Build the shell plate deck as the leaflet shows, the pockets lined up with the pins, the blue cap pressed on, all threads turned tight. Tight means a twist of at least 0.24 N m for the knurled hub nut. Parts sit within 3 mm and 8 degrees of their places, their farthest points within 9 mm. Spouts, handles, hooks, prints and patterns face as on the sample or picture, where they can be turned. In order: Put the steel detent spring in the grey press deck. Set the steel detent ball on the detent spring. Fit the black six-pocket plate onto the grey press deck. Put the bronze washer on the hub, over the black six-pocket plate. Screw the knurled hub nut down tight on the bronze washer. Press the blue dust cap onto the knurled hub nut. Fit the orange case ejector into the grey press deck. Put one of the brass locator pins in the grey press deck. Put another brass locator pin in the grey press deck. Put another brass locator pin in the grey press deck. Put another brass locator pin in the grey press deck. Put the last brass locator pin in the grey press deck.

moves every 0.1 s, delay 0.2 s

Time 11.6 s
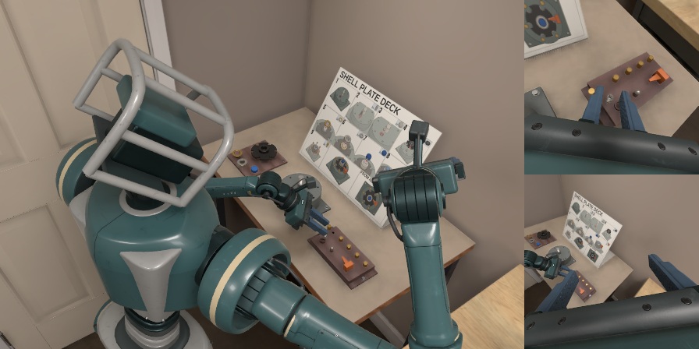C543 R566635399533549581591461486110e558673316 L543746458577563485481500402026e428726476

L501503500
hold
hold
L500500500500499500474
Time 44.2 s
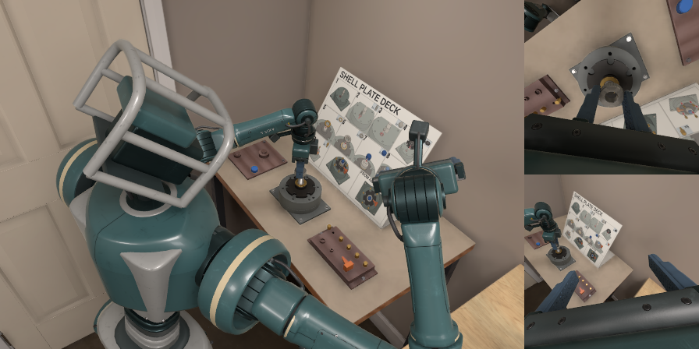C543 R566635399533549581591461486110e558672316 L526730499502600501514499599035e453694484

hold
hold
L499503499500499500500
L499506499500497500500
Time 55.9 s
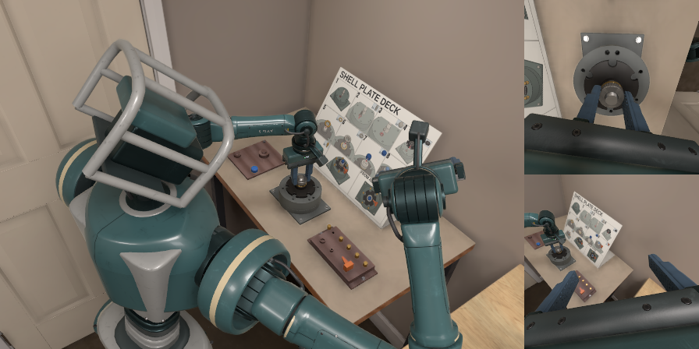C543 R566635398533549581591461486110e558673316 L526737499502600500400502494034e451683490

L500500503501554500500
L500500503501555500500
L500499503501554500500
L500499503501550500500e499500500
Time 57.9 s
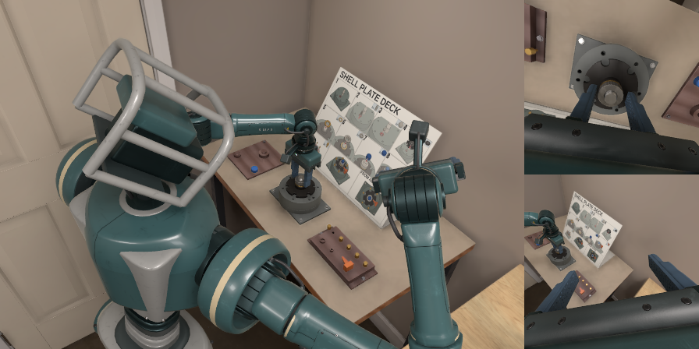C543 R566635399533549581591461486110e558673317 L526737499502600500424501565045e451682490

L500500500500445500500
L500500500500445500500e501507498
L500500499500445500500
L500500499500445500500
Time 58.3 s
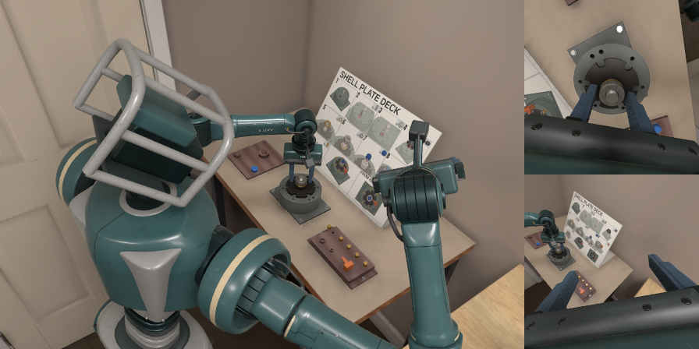C543 R566635399533549581591461486110e558673316 L526737499502600500403502477045e451684490

L500500500500445500500
L500501500500444500500
L500500500500445500500
L500500500500445500500
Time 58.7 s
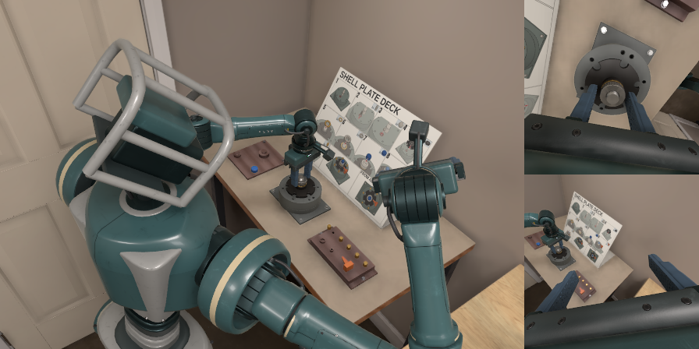C543 R566635399533549581591461486110e558673316 L526737499502600500443501418045e451686489

L500500500500445500500
L500500499500445500500
L500500499500445500500e501507497
L500500500500445500500
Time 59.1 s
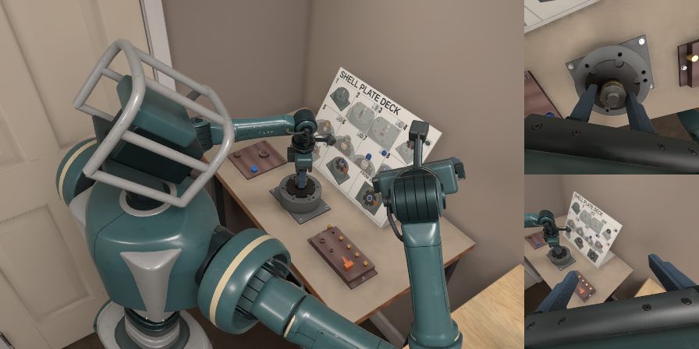C543 R566635399533549581591461486110e558673316 L526737499502600500523500403045e451687489

L500500500500445500500
L500501500500445501500
L500500500500445501500
L500500500501445500500
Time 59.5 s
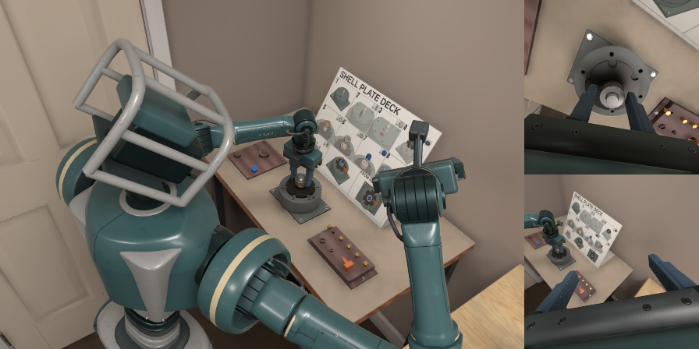C543 R566635399533549581591461486110e558673317 L526738499502600500592498461045e451690488

L500500499500445500500e501509496
L500500500500445500500
L500500500500445500500
L500500500500445500500
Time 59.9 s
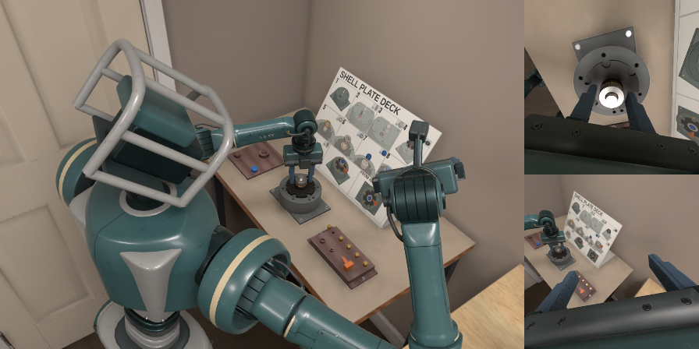C543 R566635399533549581591461486110e558673316 L526737499502600501591498541045e452693486

L500501500500445500500
L500500500500446500500
L500500499500449500500
L500500499500456501500
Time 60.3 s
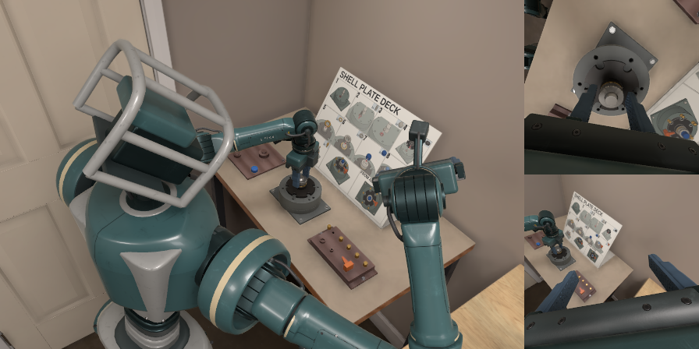C543 R566635399533549581591461486110e558672316 L526737499502600500540499592045e452695485

L500500500500474500500
L500500500500491500500
hold
L501500500500500500460
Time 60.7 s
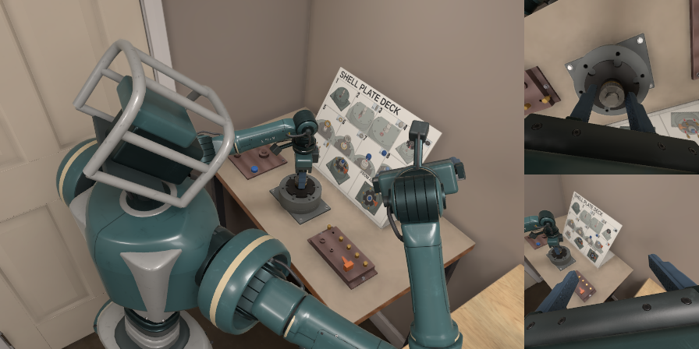C543 R566635399533549581591461486110e558673316 L526738499502600501499500600045e453696484

L500500500500500500460
L500500500500500500460
L500500500500501500463
L500500500500504500500
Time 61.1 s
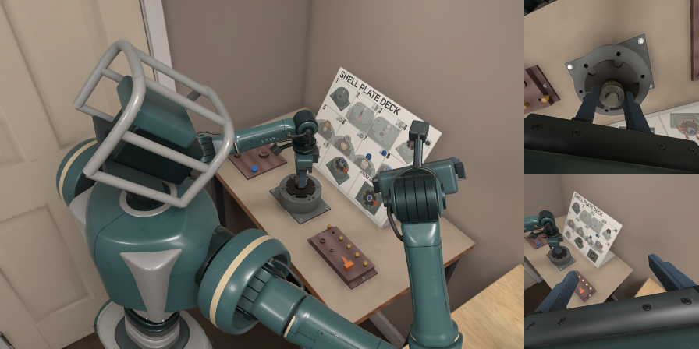C543 R566635399533549581591461486110e558673316 L526737499502600501498500600035e453696483

L500500500500518500500e500500499
L500500500500535500500
L500500500500547500500
L500500501500552500500
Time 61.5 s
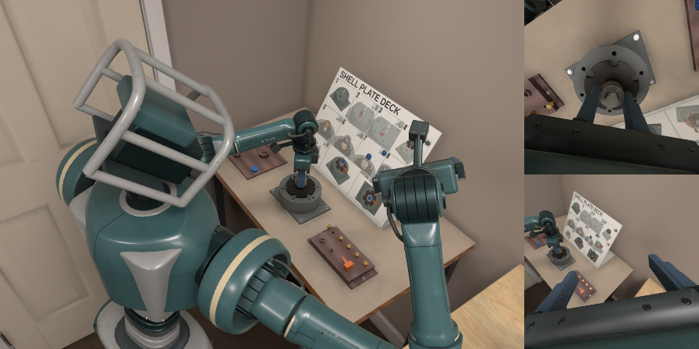C543 R566635399533549581591461486110e558673317 L526737499502600501526499597035e453696484

L500500501500554500500
L500500501500555500500
L500500501500555500500
L500500501500555500500
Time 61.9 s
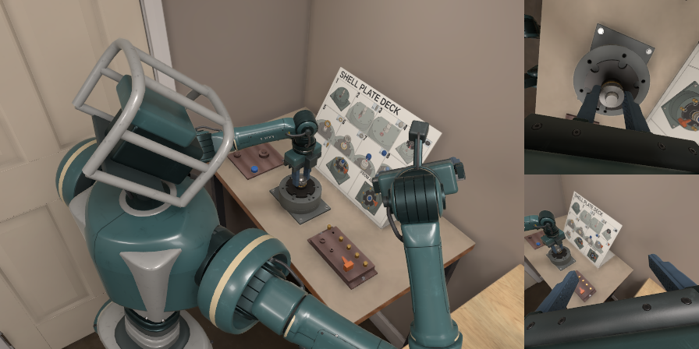C543 R566635399533549581591461486110e558673317 L526738499502600501588498547035e452693486

L500500501500555500500
L500500501500555500500
L500500501500555500500e499497502
L500500502500555500500
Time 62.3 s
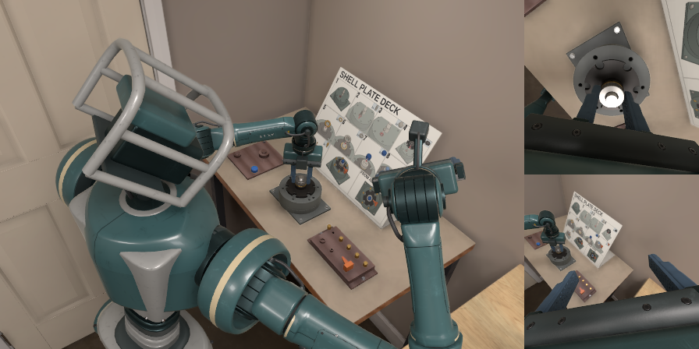C543 R566635399533549581591461486110e558673317 L526738499502600500590498457035e451690487

L500500502500555500500
L500500502500555500500
L500500502500555499500
L500500502500555499500
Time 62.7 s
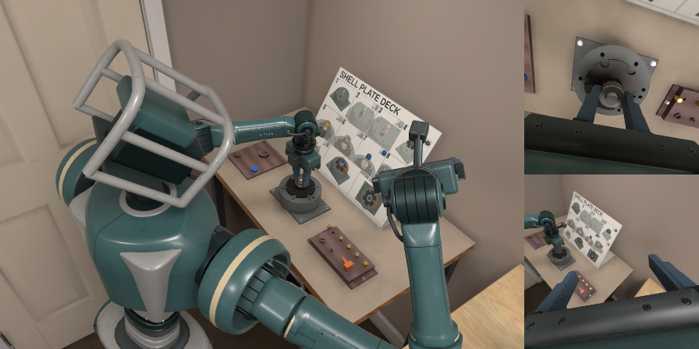C543 R566635398533549581591461486110e558673316 L526738499502600500539500408035e451688488

L500500502500555500500
L500500502500555500500
L500500502500555500500
L500499502500555500500
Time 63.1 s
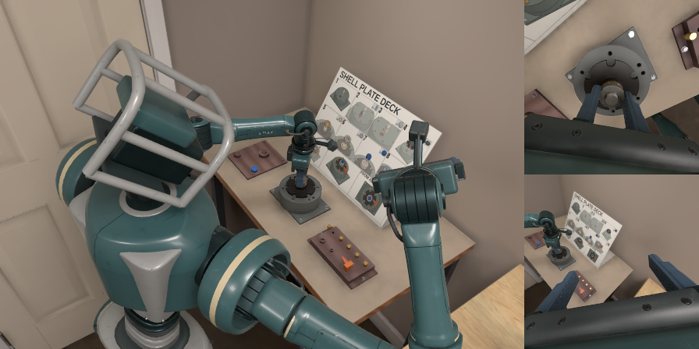C543 R566635398533549581591461486110e558673316 L526738499502600500458501409035e451686490

L500499502500555500500e500499500
L500499502500555500500
L500499502500555500500
L500499502501555500500
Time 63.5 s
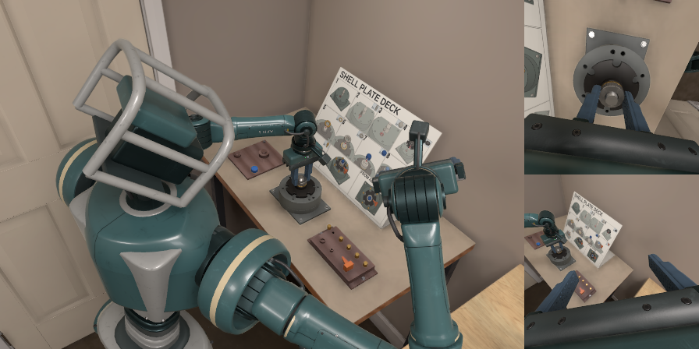C543 R566635398533549581591461486110e558673316 L526738499502600500404502471035e451685490

L500499502501555500500
L500499502500554500500
L500499502500555500500
L500499502500554500500
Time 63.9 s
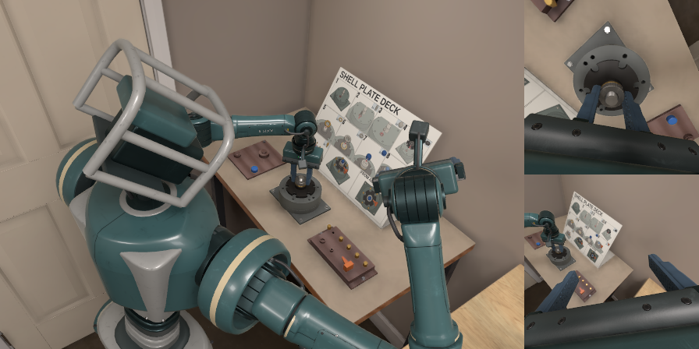C543 R566635398533549581591461486110e558673316 L526738499502600500414502551035e451683490

L500499502500550500500
L500499502500542500500
L500499502500525499500
hold
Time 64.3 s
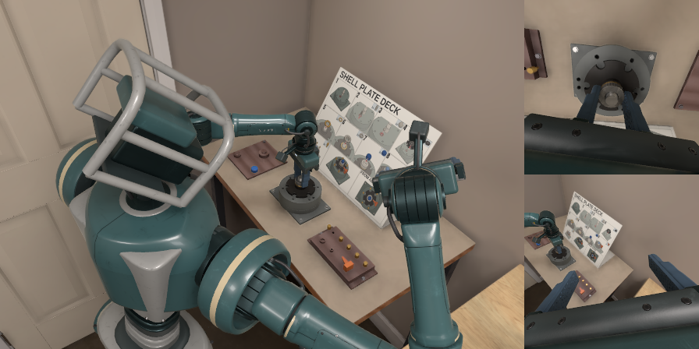C543 R566635398533549581591461486110e558673316 L526738499502600500471500596035e451681491

L500499502500501500500
hold
hold
L500499502500499500510
hold
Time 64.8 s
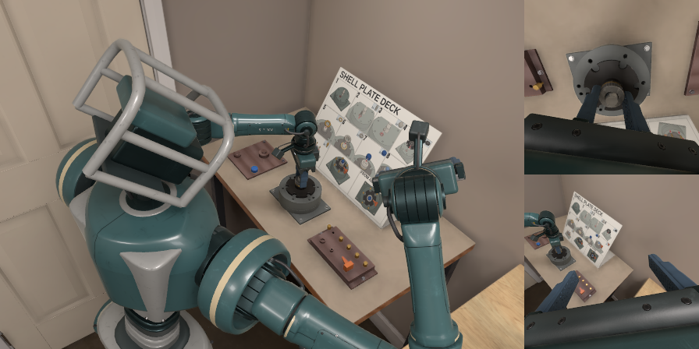C543 R566635398533549581591461486110e558673316 L526738499502600500479500598035e451681491

hold
L499500500500500500500
L500500499500497500500
L500501500500483500500
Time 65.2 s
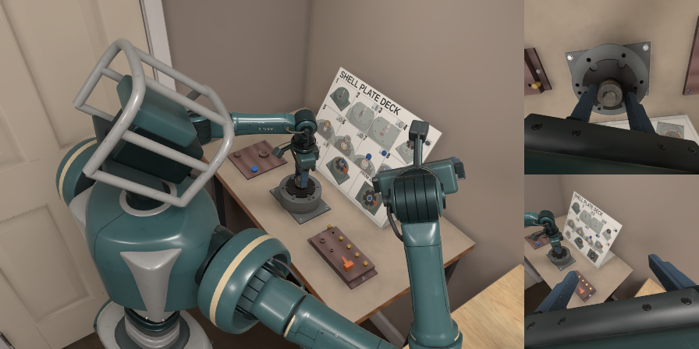C543 R566635399533549581591461486110e558673316 L526738499502600500478500598045e451681491

L500501500500467500500
L500500500500455500500
L500500500500448500500e499505499
L500500500500445500500
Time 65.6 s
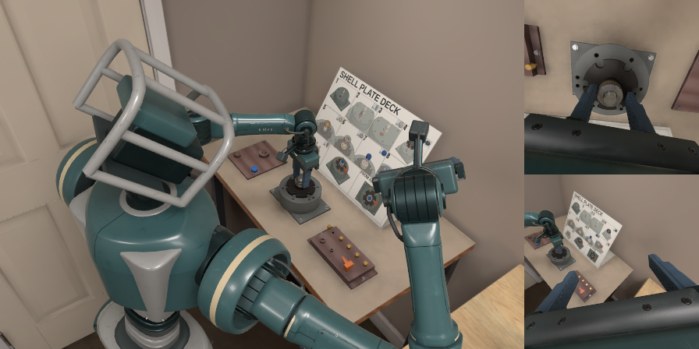C543 R566635399533549581591461486110e558673316 L526738499502600500439501579045e451681491

L500500499500445500500
L500500499500445500500
L500500500500445500500
L500500500500445500500
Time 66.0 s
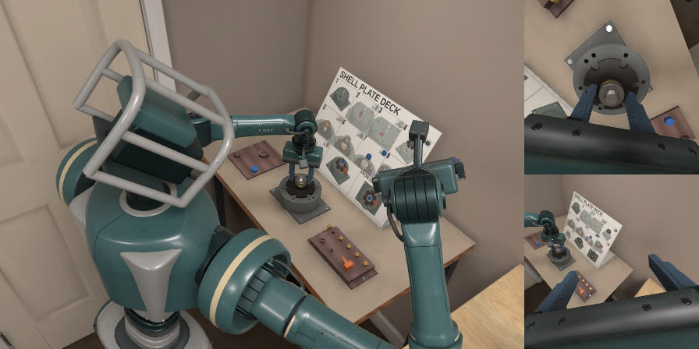C543 R566635399533549581591461486110e558673316 L526738499502600500400502508045e451683490

L500500500500445500500e500506498
L500500500500445500500
L500500500500445500500
L500500500500445500500
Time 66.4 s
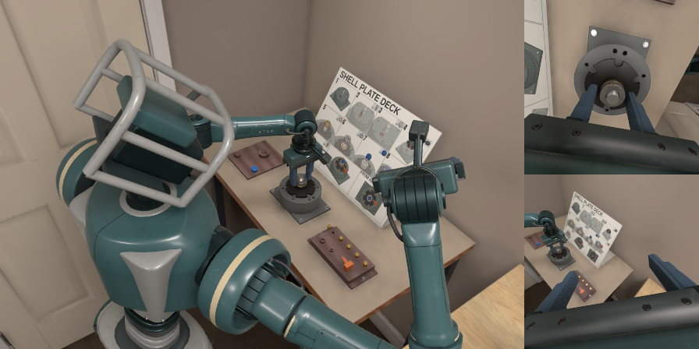C543 R566635399533549581591461486110e558673316 L526738499502600500427501431045e451685490

L500500499500445500500
L500500499500445500500
L500500500500445500500e501507497
L500500500500445500500
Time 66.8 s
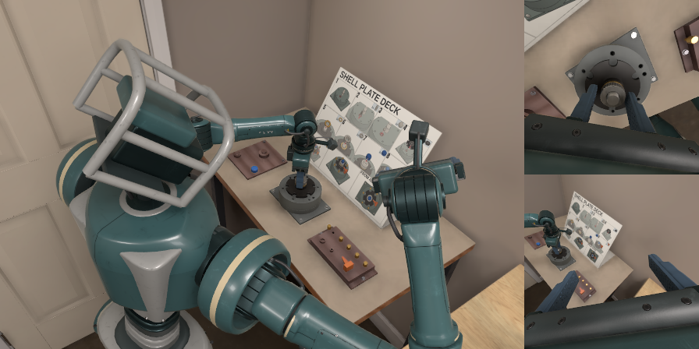C543 R566635399533549581591461486110e558673316 L526738499502600500512500401045e451687489

L500501500500445500500
L500500500501445500500
L500500500500445501500
L500500499500445500500
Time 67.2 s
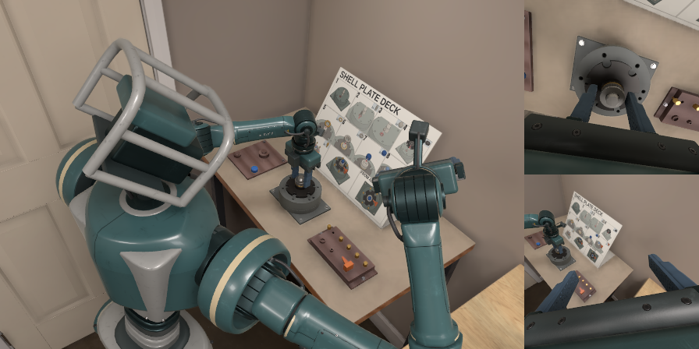C543 R566635399533549581591461486110e558673316 L526738499502600501575499434045e451689488

L500500500500445500500
L500500500500445500500e502508496
L500500500500444500500
L500501499500445500500
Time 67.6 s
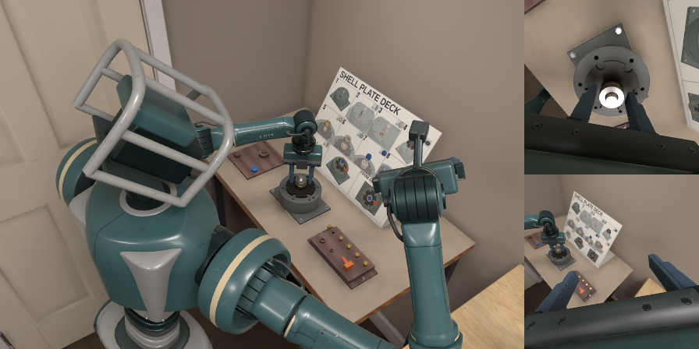C543 R566635399533549581591461486110e558673316 L526738499502600500599498511045e452692487

L500500500500445500500
L500500499500445501500
L500500500500446501500
L501500500500451500500
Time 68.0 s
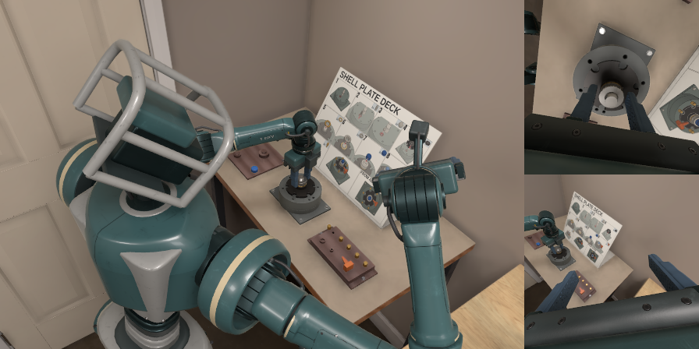C543 R566635399533549581591461486110e558672316 L526738499502600500558499582045e452694485

L500500500500459500500
L500500500500477500500
L500500500500492500500
hold
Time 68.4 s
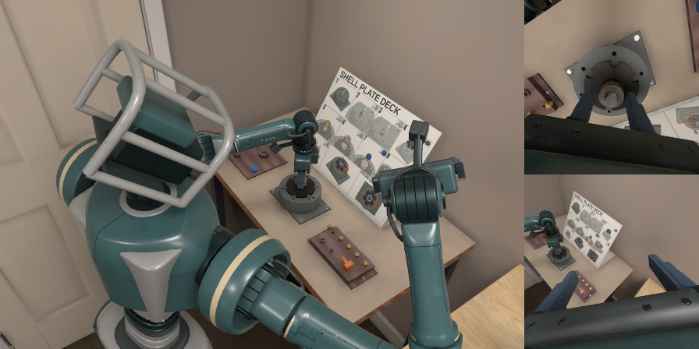C543 R566635399533549581591461486110e558672316 L526738499502600500504500600045e453696484

L500500500500500500460
L500500500500501500460
L500500500500501500460
L500500500500500500464
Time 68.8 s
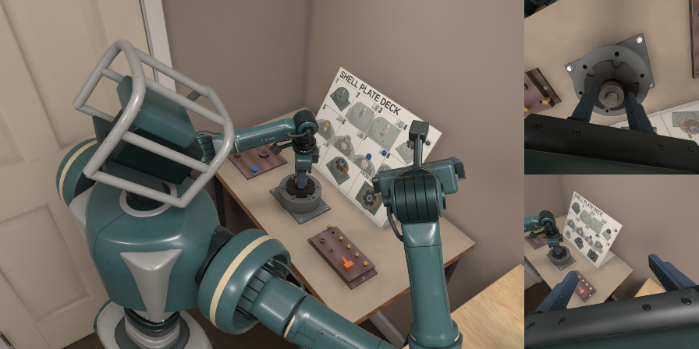C543 R566635399533549581591461486110e558672316 L526738499502600500502500600036e453696484

L500500500500502500500
L500500500500517500500e500501499
L500500500500534500500
L500500500500545500500
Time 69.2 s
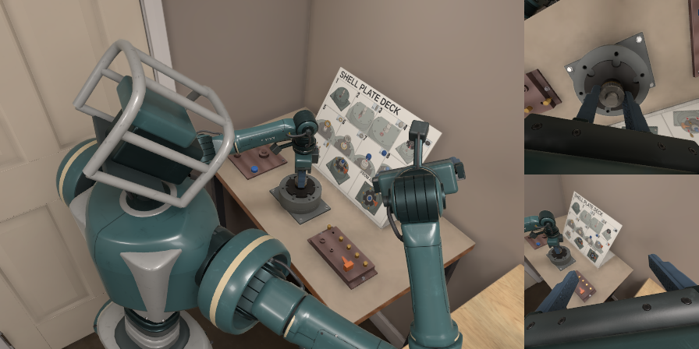C543 R566635399533549581591461486110e558672316 L526738499502600500513499599035e453696484

L500500501500551500500
L500500501500554500500
L500500501500555500500
L500500501500555500500
